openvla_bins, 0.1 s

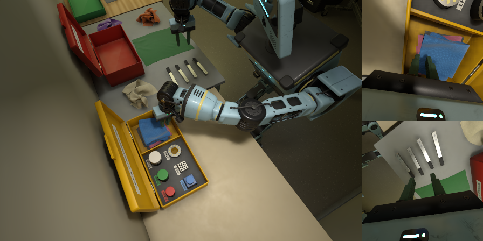R 11 -390 959, 6 49 87, -98 21 -5, 40. L -76 13 906, -13 57 81, -88 31 -36, 17. Base. Camera 1651, -5 -49 -87

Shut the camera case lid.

128 128 128 128 128 128 92 130 126 127 129 130 127 39 128 128 128
